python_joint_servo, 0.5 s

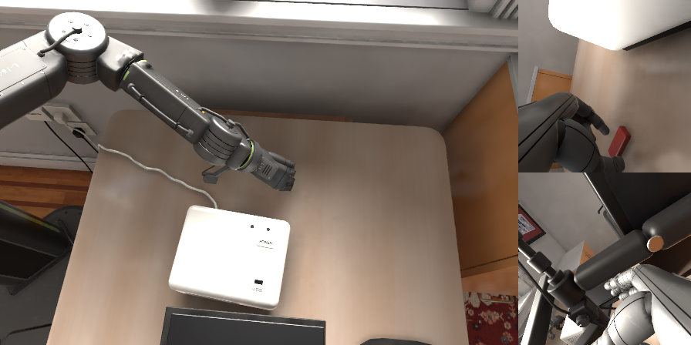R joints 60 48 -27 126 104 -62 81, 394 -53 415, -39 87 -29, 92 37 -14, 81, tips 13 -10 103, 18 89 104, 3 90 105, -11 90 102, -24 88 86. L joints -55 64 41 94 41 -39 8, 337 673 22, -8 44 -89, -98 -20 -1, 18, tips 13 -18 105, 13 -60 105, 5 -36 62, -8 -34 55, -18 -33 50. Torso joints 592. Camera 545 460 781, -30 22 -93, 65 76 -3
right.servo_j([1.039, 0.845, -0.464, 2.192, 1.811, -1.080, 1.405])
right.gripper.move(0.081)
right.move_thumb(0.013, -0.010, 0.103)
right.move_index(0.018, 0.089, 0.104)
right.move_middle(0.003, 0.090, 0.105)
right.move_ring(-0.011, 0.090, 0.102)
right.move_little(-0.024, 0.088, 0.086)
left.servo_j([-0.952, 1.116, 0.719, 1.645, 0.710, -0.679, 0.145])
left.gripper.move(0.018)
left.move_thumb(0.013, -0.018, 0.105)
left.move_index(0.013, -0.060, 0.105)
left.move_middle(0.005, -0.036, 0.062)
left.move_ring(-0.008, -0.034, 0.055)
left.move_little(-0.018, -0.033, 0.050)
torso.move(0.592)

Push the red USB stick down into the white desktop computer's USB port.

right.servo_j([1.037, 0.846, -0.463, 2.193, 1.810, -1.078, 1.405])
left.servo_j([-0.766, 1.015, 0.545, 1.724, 0.252, -0.784, 0.226])
left.move_middle(0.005, -0.037, 0.062)
